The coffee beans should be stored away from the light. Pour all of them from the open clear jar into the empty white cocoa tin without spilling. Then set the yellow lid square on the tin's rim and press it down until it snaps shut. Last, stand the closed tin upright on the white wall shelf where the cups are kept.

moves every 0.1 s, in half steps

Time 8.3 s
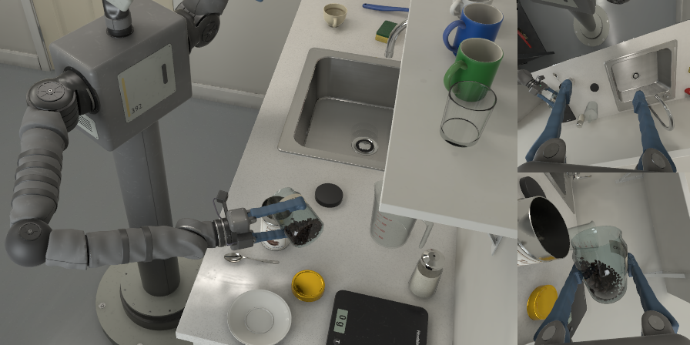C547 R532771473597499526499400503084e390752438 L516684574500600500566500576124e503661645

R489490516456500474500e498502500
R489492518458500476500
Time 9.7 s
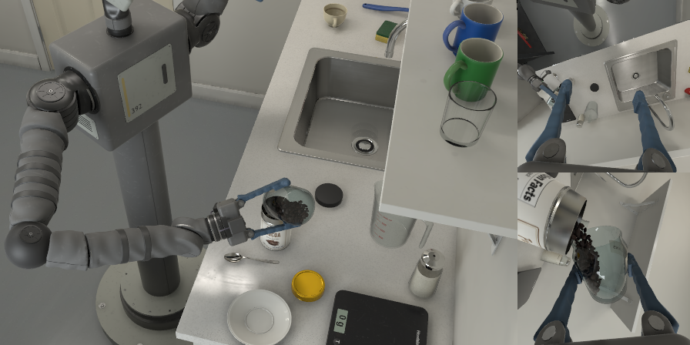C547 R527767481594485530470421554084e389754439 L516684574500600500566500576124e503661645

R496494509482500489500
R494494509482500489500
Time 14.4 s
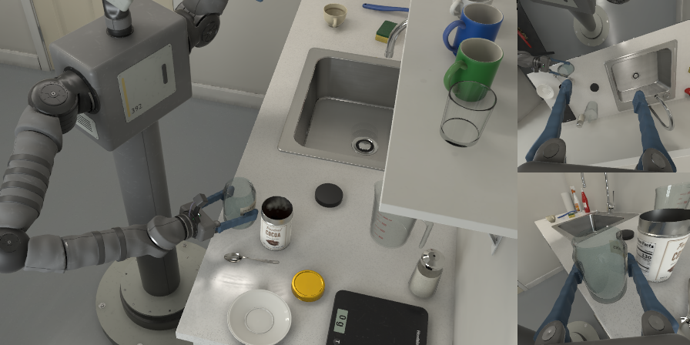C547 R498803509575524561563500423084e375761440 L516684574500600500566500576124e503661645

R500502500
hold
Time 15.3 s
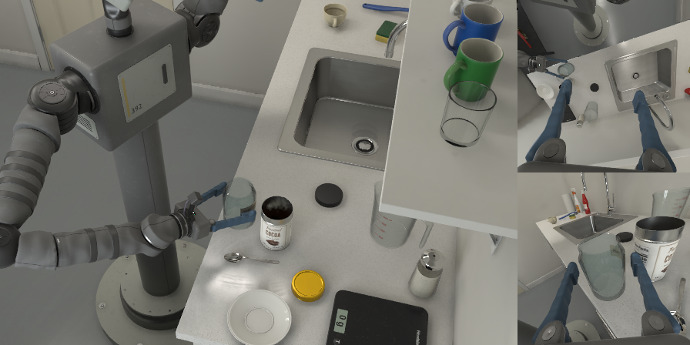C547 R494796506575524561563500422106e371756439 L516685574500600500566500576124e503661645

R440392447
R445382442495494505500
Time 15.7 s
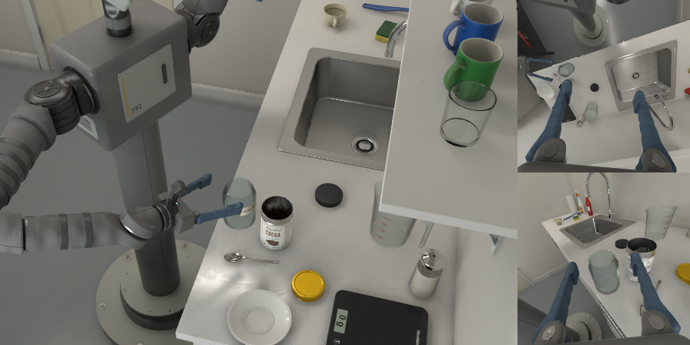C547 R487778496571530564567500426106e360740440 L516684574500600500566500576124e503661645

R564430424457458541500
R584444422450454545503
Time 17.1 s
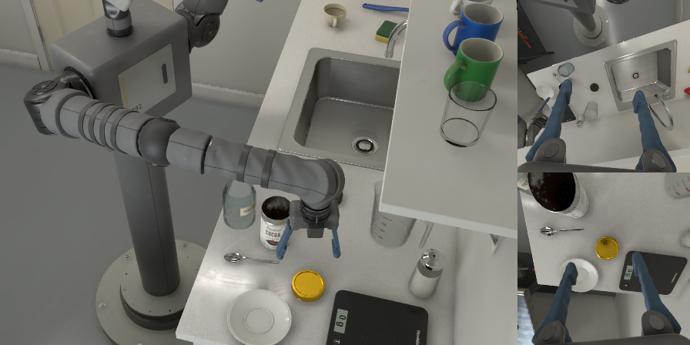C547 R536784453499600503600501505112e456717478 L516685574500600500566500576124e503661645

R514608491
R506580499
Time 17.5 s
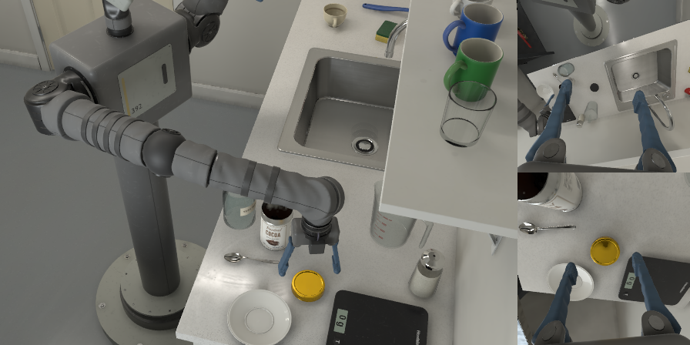C547 R537797453499600500600501507112e458725477 L516684574500600500566500576124e503661645

hold
R502504502500500498500
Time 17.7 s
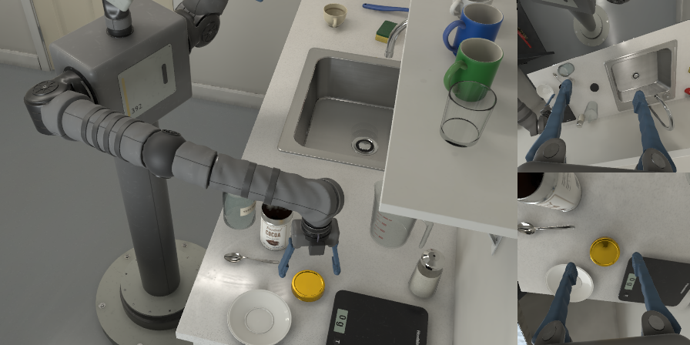C547 R537798453499600500600501507112e458725477 L516684574500600500566500576124e503661645

hold
R500500500
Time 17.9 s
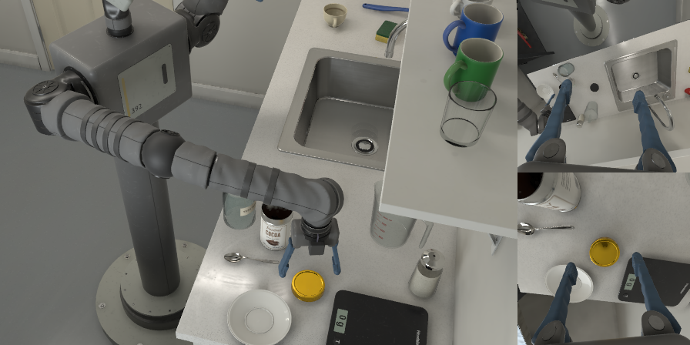C547 R537798453500600500600500507112e457725476 L516684574500600500566500576124e503661645

hold
hold
R500520500
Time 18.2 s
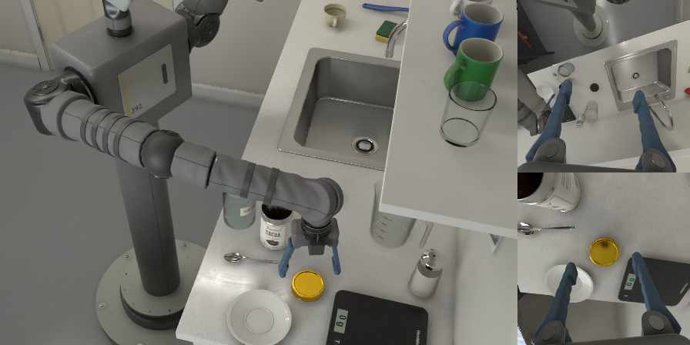C547 R537798453500600500600500507112e457725476 L516684574500600500566500576124e503661645

R500544500
R500572500
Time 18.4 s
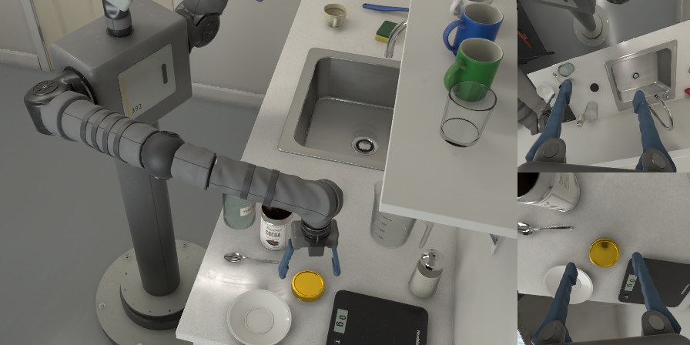C547 R537800453500600500600500507112e457726476 L516684574500600500566500576124e503661645

R502586500
R502580500
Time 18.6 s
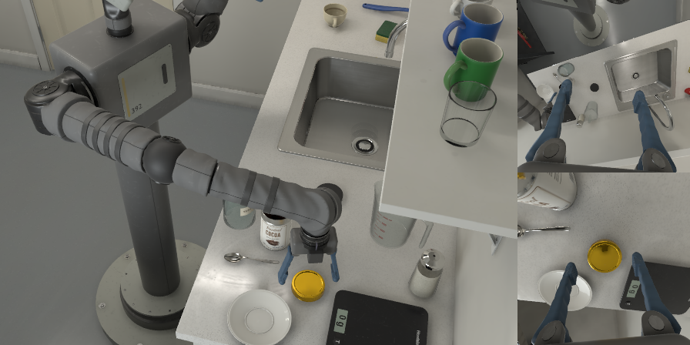C547 R537807453500600500600500507112e458730476 L516684574500600500566500576124e503661645

R502562500
R502534500
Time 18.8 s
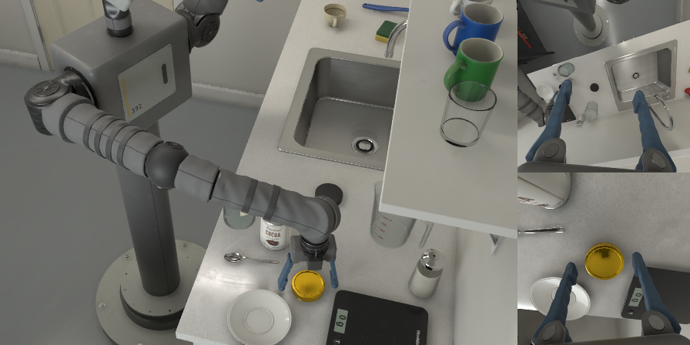C547 R537813453500600500600500507112e458734476 L516685574500600500566500576124e503661645

hold
R500504500
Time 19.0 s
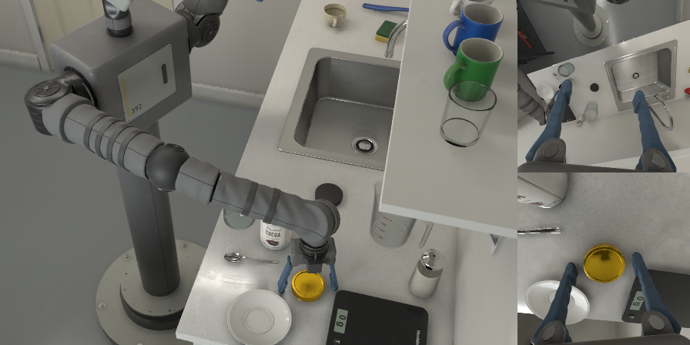C547 R537815453500600500600500507112e458735476 L516684574500600500566500576124e503661645

R500502500500500500460
R500500500500500500460
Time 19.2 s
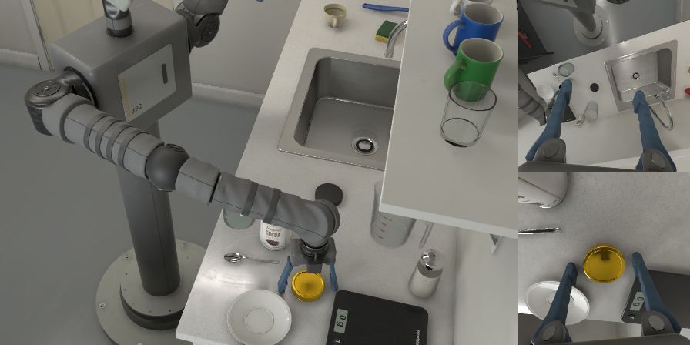C547 R537815453500600500600500507112e458735476 L516684574500600500566500576124e503661645

R500500500500500500460
R500500500500500500460
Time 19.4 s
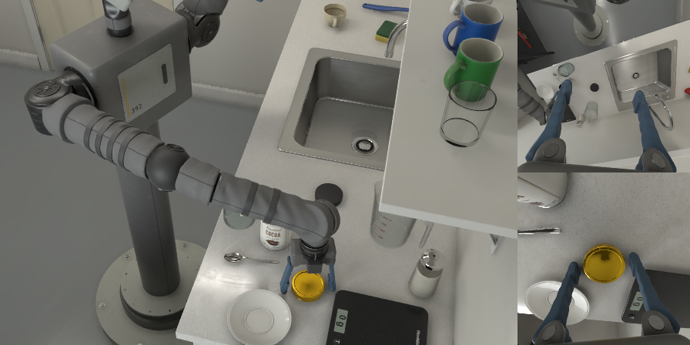C547 R537815453500600500600500507089e458735476 L516684574500600500566500576124e503661645

R500500500500500500481
hold
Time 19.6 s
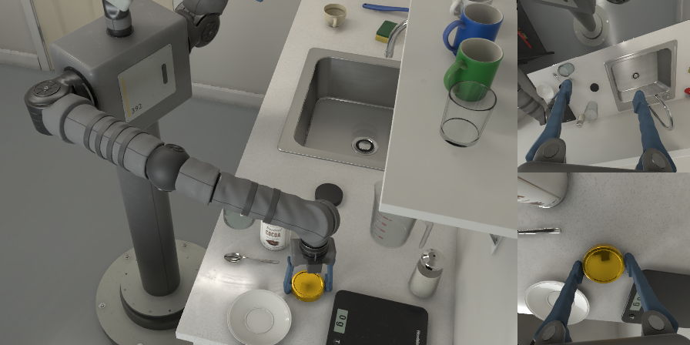C547 R537815453500600500600500507084e458735476 L516684574500600500566500576124e503661645

hold
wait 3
R500482500
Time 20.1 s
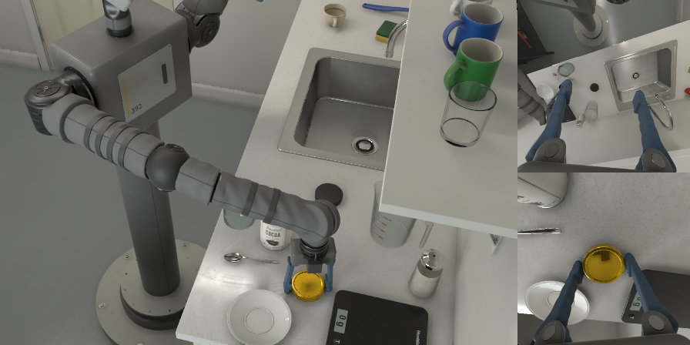C547 R537815453500600500600500507084e458735476 L516684574500600500566500576124e503661645

R500462500
R500426500
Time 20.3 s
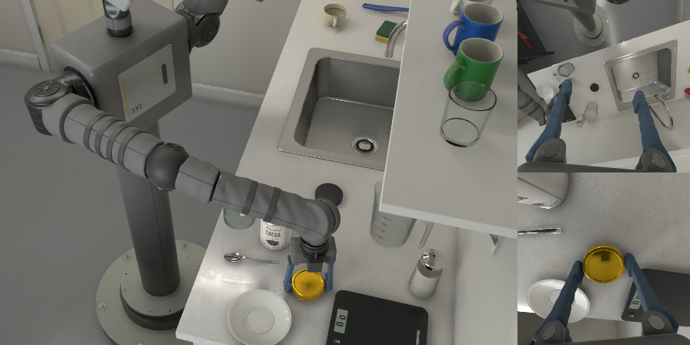C547 R537813453500600500600500507084e458734476 L516685574500600500566500576124e503661645

R500398500
R498374500
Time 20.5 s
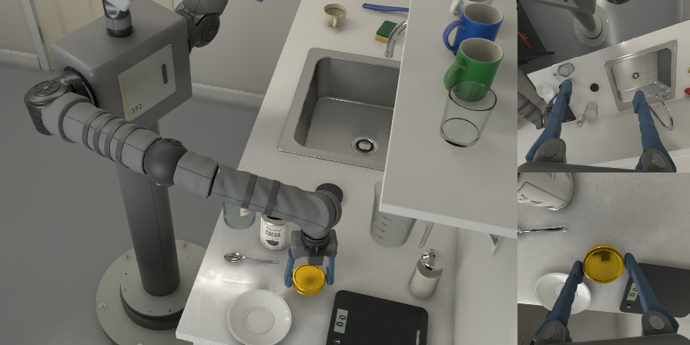C547 R537806453500600500600500507084e458729476 L516685574500600500566500576124e503661645

R495362507
R487360525
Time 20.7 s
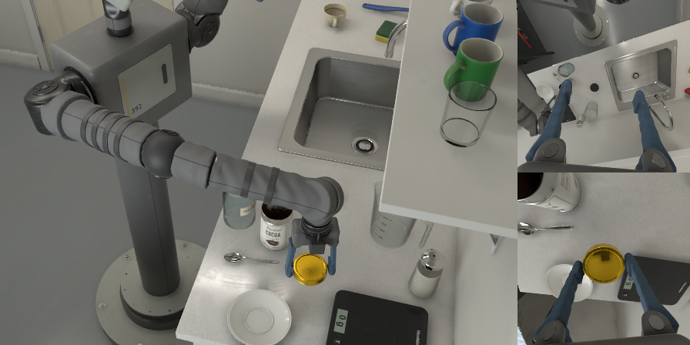C547 R537794453500600500600500507084e457723477 L516685574500600500566500576124e503661645

R475370548
R459398578
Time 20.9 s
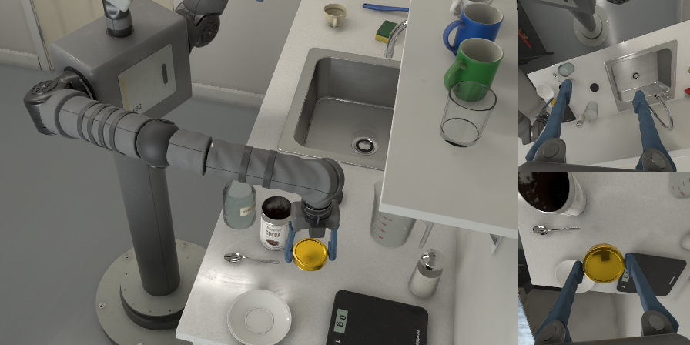C547 R536783456501600500600499507084e454715476 L516685574500600500566500576124e503661645

R445428603
R437462621
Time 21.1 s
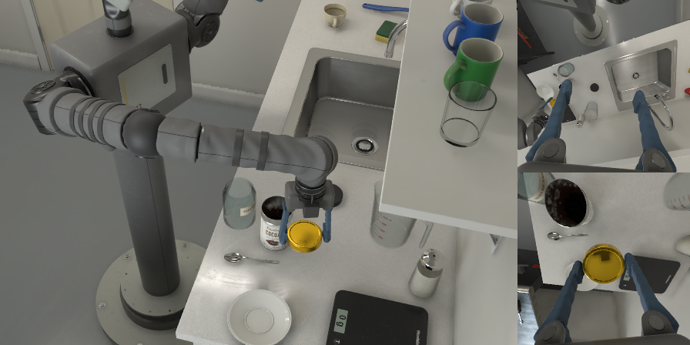C547 R532776464501600499600500507084e449706474 L516685574500600500566500576124e503661645

R432484628
R435504623
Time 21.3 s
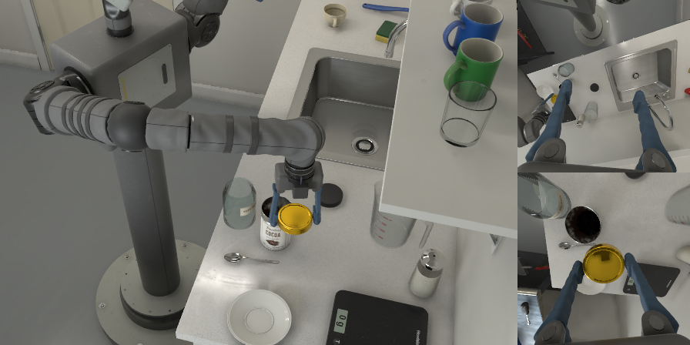C547 R526774474501600499600499507084e443700471 L516684574500600500566500576124e503661645

R443518610e467468490
R462530575
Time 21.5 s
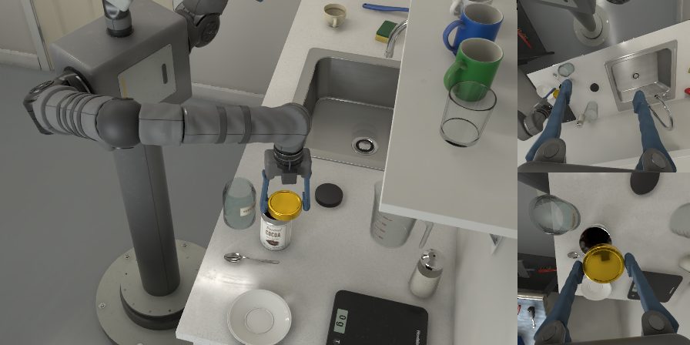C547 R521774484501600499600500507084e439697470 L516684574500600500566500576124e503661645

R480534541
R493530514
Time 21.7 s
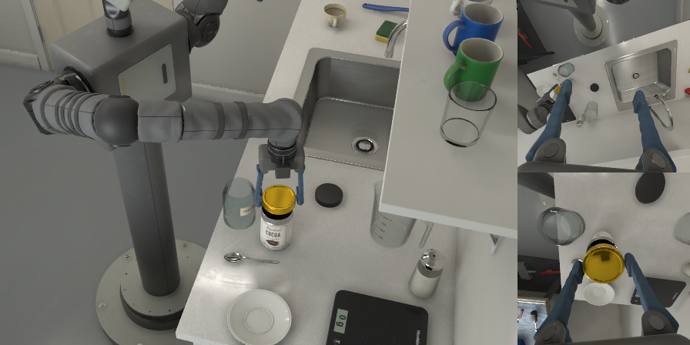C547 R519777489500600500600500507084e439696470 L516684574500600500565500576124e503661645

R499520504
hold
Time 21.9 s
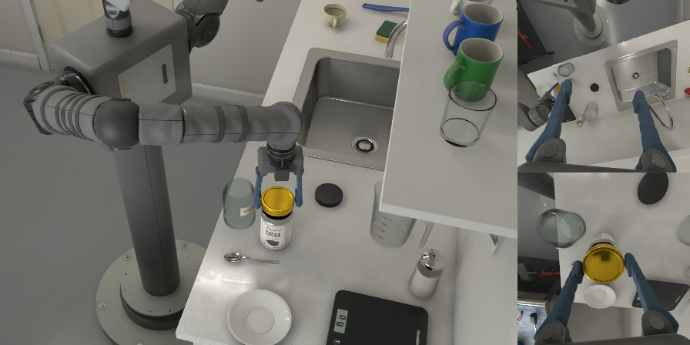C547 R518779489500600500600500507084e439697469 L516685574500600500566500576124e503661645

hold
R500502500
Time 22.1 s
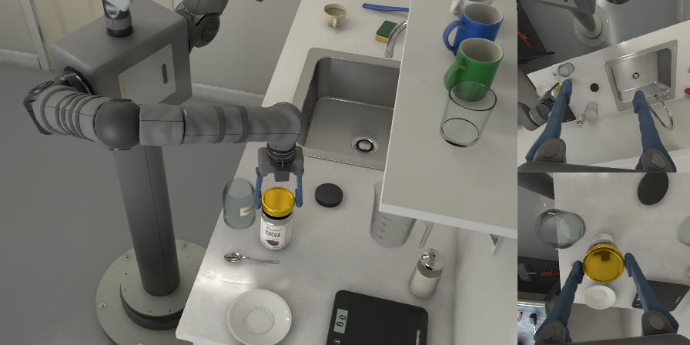C547 R519780489500600500600500507084e439697469 L516684574500600500566500576124e503661645

hold
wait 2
R498504511479500498500
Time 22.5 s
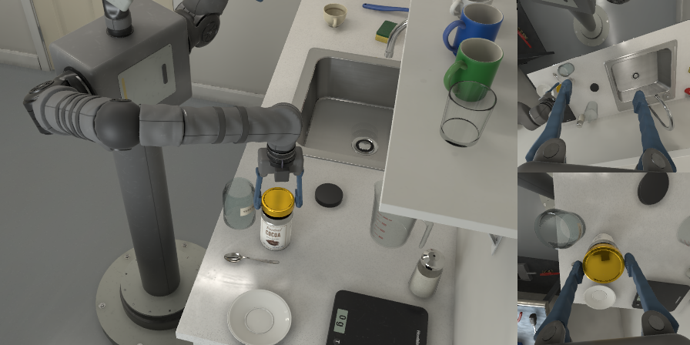C547 R519780489500600500600500507084e439698469 L516684574500600500566500576124e503661645

R498510519465500497500
R498514521465498497500
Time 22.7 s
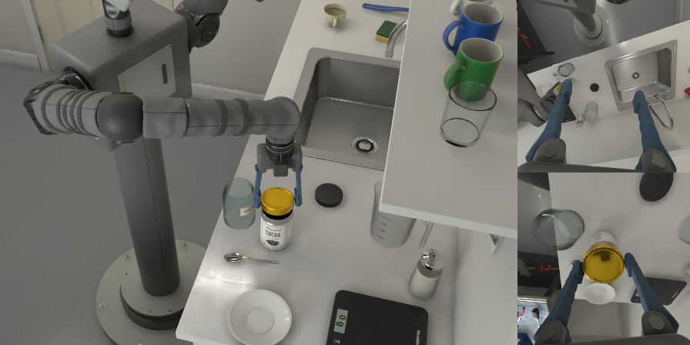C547 R518781491501599489600500507084e440695472 L516685574500600500566500576124e503661645

R500518512
R500516500492500500500
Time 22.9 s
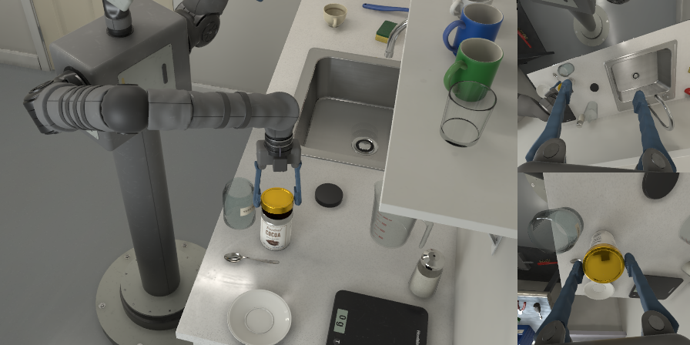C547 R518782492502599483600500507084e442693475 L516684574500600500565500576124e503661645

R501512494
R500506490
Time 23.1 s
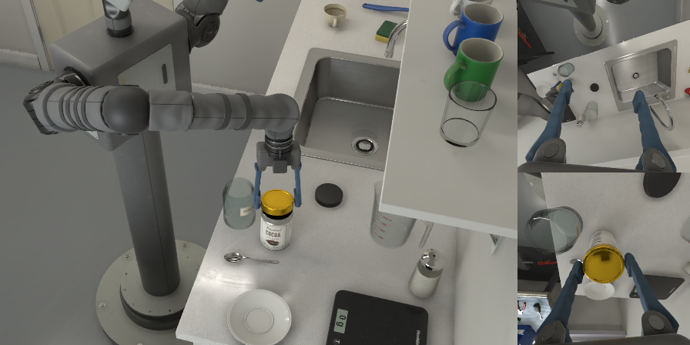C547 R518783491501598483600500507084e442694476 L516684574500600500566500576124e503661645

R501502485
R500500482
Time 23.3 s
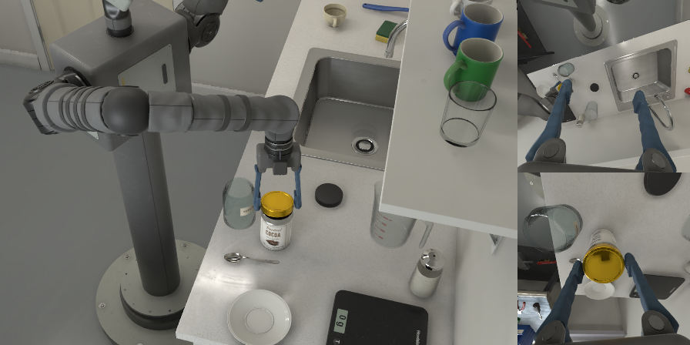C547 R518783490501598483600500507084e442694475 L516684574500600500566500576124e503661645

R501500484
R502502487
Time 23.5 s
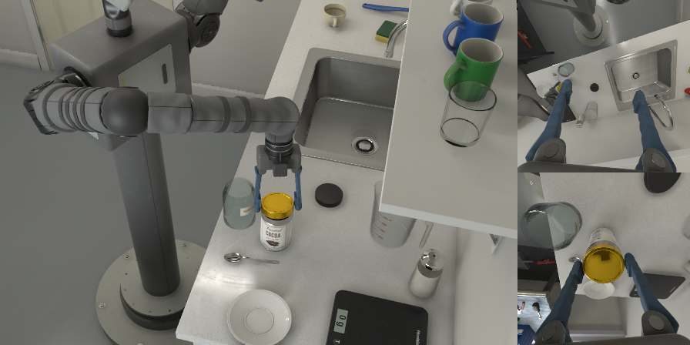C547 R518783489501598483600500507084e442694475 L516684574500600500566500576124e503661645

R502504491
R501506494506500501500
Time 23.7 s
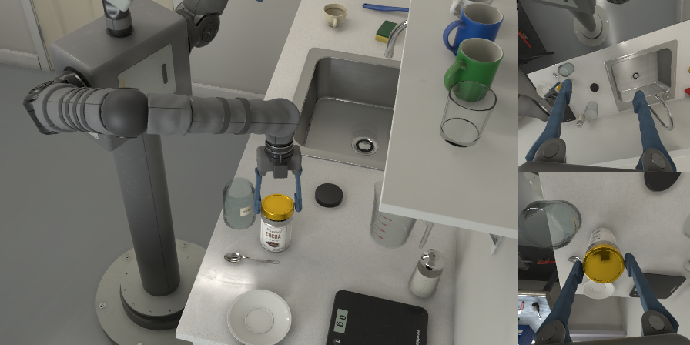C547 R519784488501599483600500507084e442695474 L516684574500600500566500576124e503661645

R501508496513500502500
R499508496518500500500
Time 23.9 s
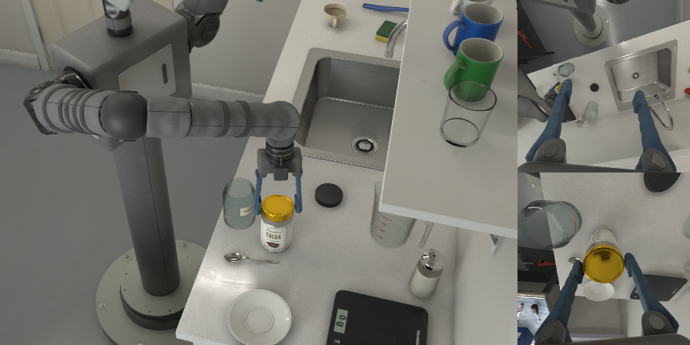C547 R519784488501599487600500507084e442696473 L516684574500600500566500576124e503661645

R500508498521500502500
R500508500521500502500
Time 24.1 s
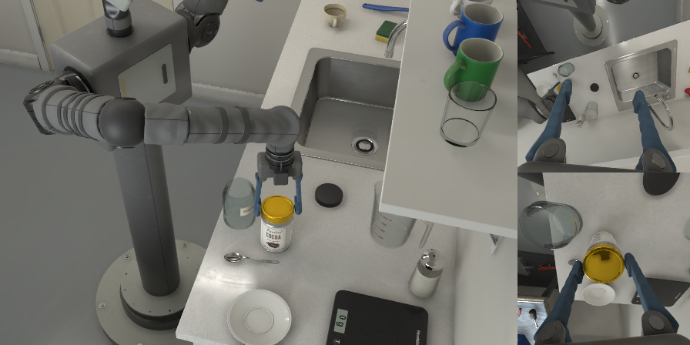C547 R518785488501600493600500507084e441698471 L516684574500600500566500576124e503661645

R500506500519500502500
R500506500
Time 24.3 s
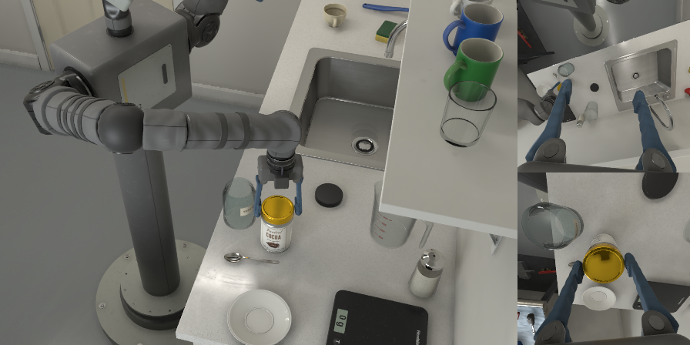C547 R519786488500600498600500507084e440700469 L516684574500600500566500576124e503661645

hold
R500502500502500500500
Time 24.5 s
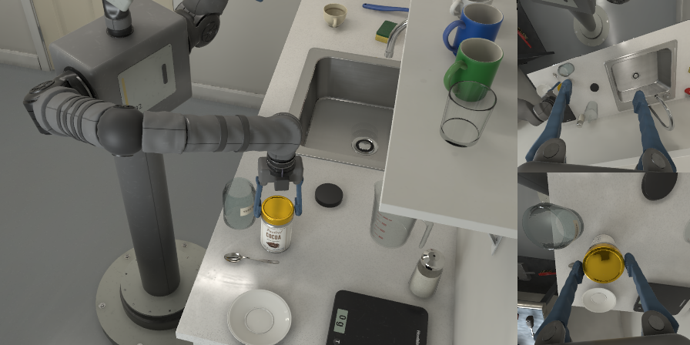C547 R519786488500600500600500507084e440701468 L516684574500600500566500576124e503661645

hold
hold
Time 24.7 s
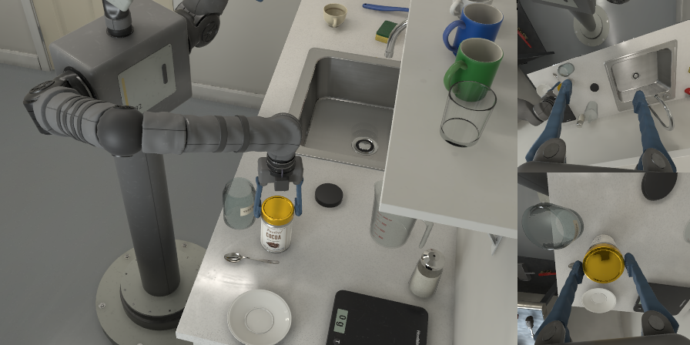C547 R519786488500600500600500507084e440701468 L516684574500600500566500576124e503661645

hold
R500504502
R500510502
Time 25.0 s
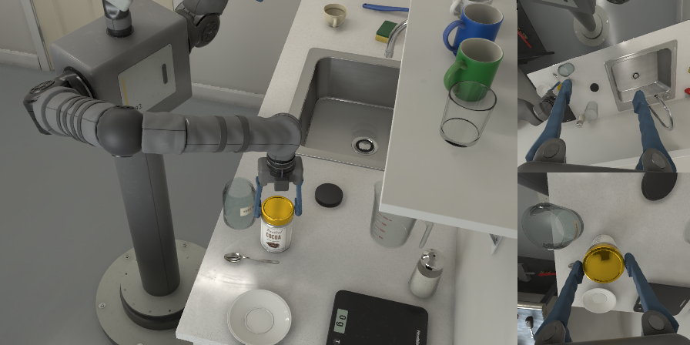C547 R519786488500600500600500507084e440701468 L516684574500600500566500576124e503661645

R500516500
R500518500
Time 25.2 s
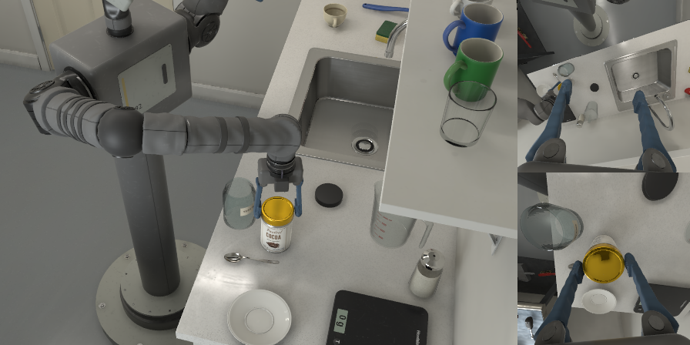C547 R519787488500600500600500507084e440701468 L516684574500600500566500576124e503661645

R500518500
R500522500
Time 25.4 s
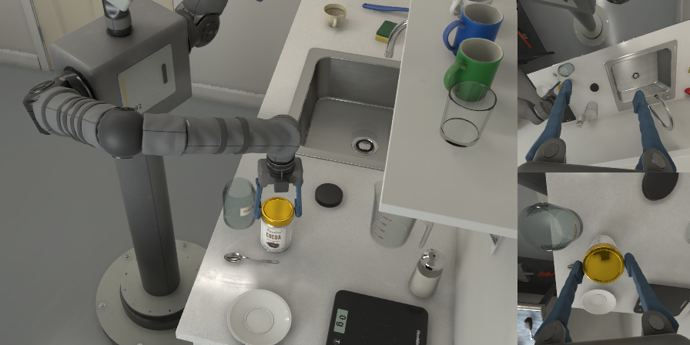C547 R519787488500600500600500507084e440702468 L516684574500600500566500576124e503661645

R500528500
R498534500
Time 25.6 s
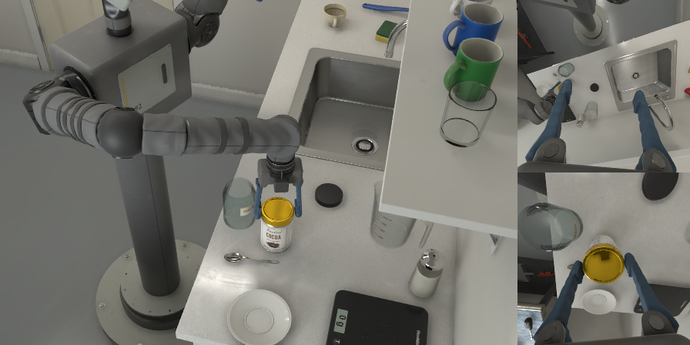C547 R519788488500600500600500507084e440702468 L516684574500600500566500576124e503661645

R498538500
R500540500
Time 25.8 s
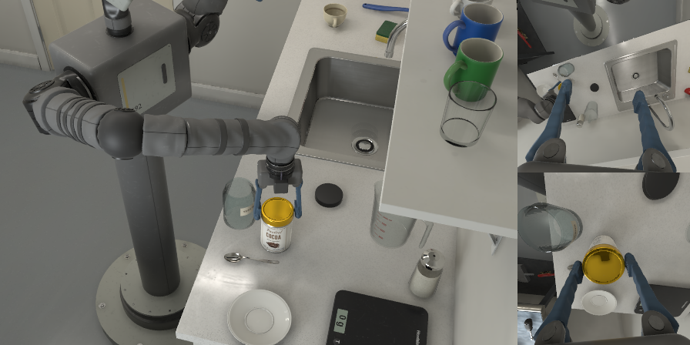C547 R519788488501600500600499506084e440702467 L516684574500600500566500576124e503661645

hold
hold
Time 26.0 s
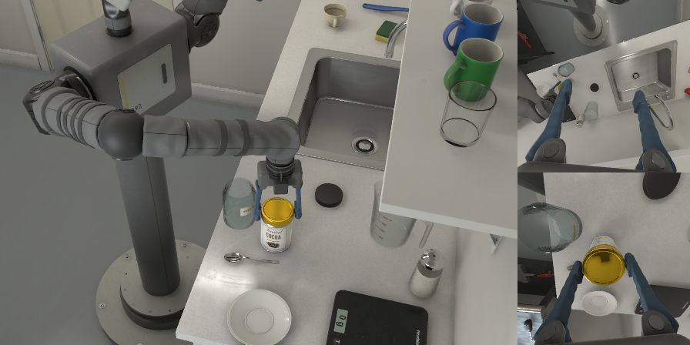C547 R519789488500600500600500506084e440703467 L516684574500600500565500576124e503661645

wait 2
R500516500
R500504500500498502526
